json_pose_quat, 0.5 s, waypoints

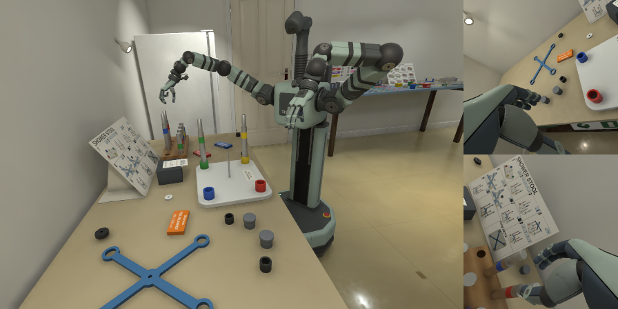R 547 -533 314, -1 0 -100, 98 -21 -1, 36, tips 12 15 104, 20 64 105, 5 64 105, -9 34 55. L 473 234 294, 0 0 -100, -100 0 0, 81, tips 13 10 103, 18 -89 104, 3 -89 105, -11 -90 102. Base. Camera 1181 650 521, -62 -67 -40, -72 70 -5
{"right": {"position": [0.547, -0.533, 0.314], "rotation": [0.003, -0.778, -0.628, 0.001], "gripper": 0.036, "thumb": [0.012, 0.015, 0.104], "index": [0.020, 0.064, 0.105], "middle": [0.005, 0.064, 0.105], "ring": [-0.009, 0.034, 0.055]}, "left": {"position": [0.473, 0.234, 0.294], "rotation": [0.000, 0.707, -0.707, -0.001], "gripper": 0.081, "thumb": [0.013, 0.010, 0.103], "index": [0.018, -0.089, 0.104], "middle": [0.003, -0.089, 0.105], "ring": [-0.011, -0.090, 0.102]}, "base": [0.000, 0.000, 0.000]}

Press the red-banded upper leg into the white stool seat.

{"right": {"position": [0.563, -0.587, 0.285], "rotation": [0.004, -0.827, -0.563, 0.005], "middle": [0.006, 0.065, 0.105]}, "left": {"rotation": [0.001, 0.707, -0.707, -0.001]}}
